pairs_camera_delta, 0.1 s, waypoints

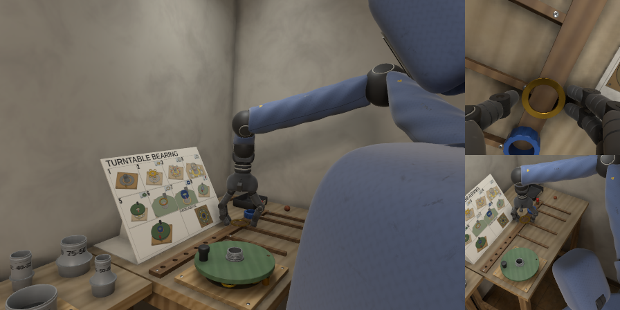R 29 234 1111, -4 99 14, -98 -7 20, 72, tips 0 -48 177, 15 47 178, -15 46 178. Base. Camera 417, 4 -99 -15

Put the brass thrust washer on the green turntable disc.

position x=+0 y=+0 z=+0 rotation rx=+0.0 ry=-0.2 rz=+0.1 grip=-14 thumb thumb_x=+0 thumb_y=+8 thumb_z=+0 index index_x=+0 index_y=-8 index_z=+0 middle middle_x=+0 middle_y=-8 middle_z=+0 | base forward=+0 left=+0 turn_left=+0.0
